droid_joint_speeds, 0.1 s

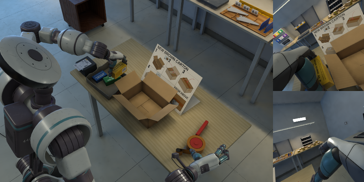R joints 6 32 50 127 59 -62 43, 531 -570 360, 70 45 -55, 67 -68 30, 119, tips 21 -14 152, 30 130 154, 6 130 155. L joints 94 63 -85 127 45 -77 75, 631 234 221, 0 1 -100, -99 -11 0, 108, tips 21 12 151, 30 -116 155, 6 -116 154. Torso joints 515. Base. Camera -102 -838 1483, 42 51 -75, 76 -65 -1

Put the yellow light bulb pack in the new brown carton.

[0.00, 0.00, 0.01, 0.01, 0.00, 0.00, 0.00, 0.00, 0.000, 0.000, 0.000, 0.000, 0.000, 0.000, 0.000, 0.000, 0.000, 0.03, -0.46, 0.09, -0.10, 0.03, -0.25, 0.07, 0.22, 0.000, 0.000, 0.000, 0.000, 0.000, 0.000, 0.000, 0.000, 0.000, 0.000, 0.000, 0.000, 0.00]
